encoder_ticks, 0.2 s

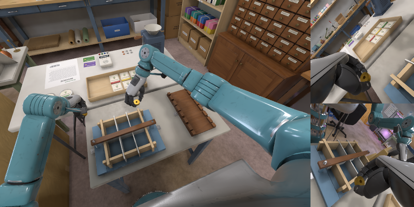R joints 65 12 -47 50 81 -91 -87, 535 -90 131, 1 0 -100, -39 92 0, 21, tips 15 30 124, 24 66 125, 6 66 125. L joints 34 13 -24 97 11 -82 19, 559 154 129, 1 0 -100, -99 12 -1, 20, tips 16 -30 124, 24 -66 125, 6 -64 124. Torso joints 323. Base. Camera 133 -27 622, 58 -22 -79, -36 -93 0
2787,2180,1512,2617,2970,1015,1062,21,15,30,124,24,66,125,6,66,125,2436,2191,1774,3157,2173,1118,2268,20,16,-30,124,24,-66,125,6,-64,124,323,0,0,2048

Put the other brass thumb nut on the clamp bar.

2829,2169,1406,2590,3034,886,833,6,17,49,117,22,55,122,6,58,122,2386,2192,1736,3263,2084,1028,2404,4,19,-57,113,22,-50,120,6,-53,119,323,0,0,2048
